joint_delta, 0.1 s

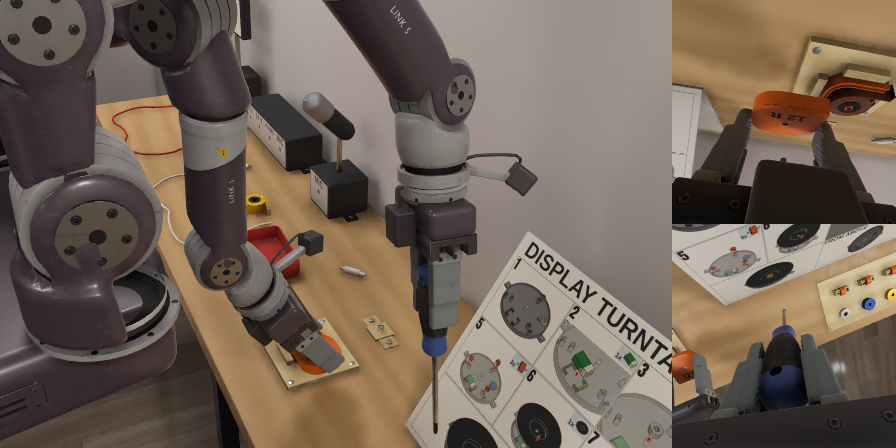R joints 10 -4 51 96 -19 39 -156, 365 -292 1120, -5 -20 -98, -33 -92 20, 33. L joints -58 55 20 108 -134 38 2, 355 -100 938, 58 -9 -81, 18 98 2, 60. Torso joints 870. Base. Camera -80 -723 1589, 51 69 -52, 81 -58 1

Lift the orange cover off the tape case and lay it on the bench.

R499500500499500501501468 L444550472443585476460496 B500500500
